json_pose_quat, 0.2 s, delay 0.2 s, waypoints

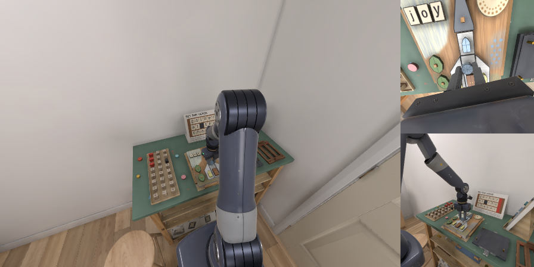R 448 -106 67, 0 0 -100, 15 -99 0, 26. Base. Camera 20 123 702, 71 -26 -65, -35 -94 0
{"arm": {"position": [0.448, -0.106, 0.067], "rotation": [0.001, 0.997, 0.076, -0.002], "gripper": 0.026}, "base": [0.000, 0.000, 0.000]}

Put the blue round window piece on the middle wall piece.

{"arm": {"position": [0.446, -0.111, 0.065], "rotation": [0.003, 0.997, 0.076, -0.002], "gripper": 0.000}}
